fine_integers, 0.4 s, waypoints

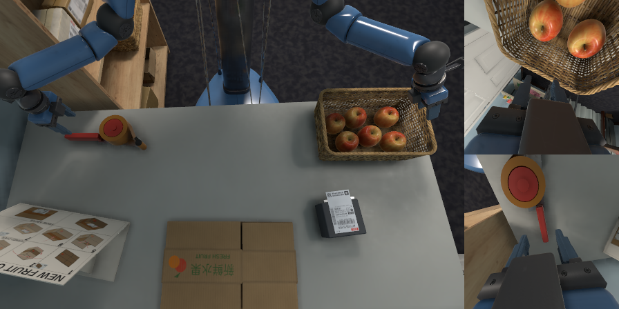R 430 -577 154, 0 -1 -100, 100 -4 0, 56. L 441 595 174, 24 51 -82, -95 -5 -31, 41. Base. Camera 789 -13 879, -30 -2 -95, 3 100 -3
42962,-57719,15436,22627,21736,-96,5600,44120,59532,17366,-19272,16738,2115,4149,0,0,0

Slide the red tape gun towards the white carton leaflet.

43095,-57880,5243,22629,21737,-87,5600,44112,59515,17463,-19271,16733,2117,4149,7,-18,-3
